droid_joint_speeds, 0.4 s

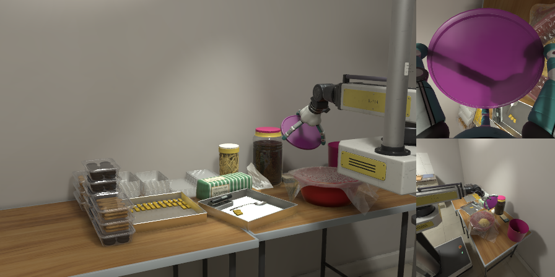R joints 5 6 5 0 -49 -166, 660 -49 272, 65 -5 -76, -71 30 -63, 142, tips 0 -101 133, 88 51 134, -87 50 135. Torso joints 699. Camera -907 1098 614, 90 -40 -19, -41 -91 -1

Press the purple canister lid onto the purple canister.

[0.35, 0.047, 0.047, 0.01, -0.04, 0.00, 0.00, 0.000, 0.000, 0.000, 0.000, 0.000, 0.000, 0.000, 0.000, 0.000, -0.004]
